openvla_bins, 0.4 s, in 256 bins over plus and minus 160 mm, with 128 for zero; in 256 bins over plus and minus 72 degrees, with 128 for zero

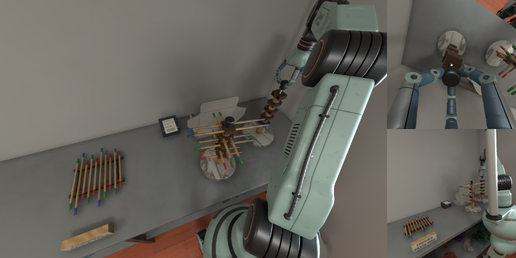R 425 -214 661, 0 63 78, -96 21 -17, 31, tips 0 -24 146, 20 12 147, -20 12 146. Base. Head -22 50. Camera 766, 0 -64 -77

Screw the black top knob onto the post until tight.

129 134 133 127 128 128 30 128 128 128 128 128 128 128 128 128 128 128 128 128 128
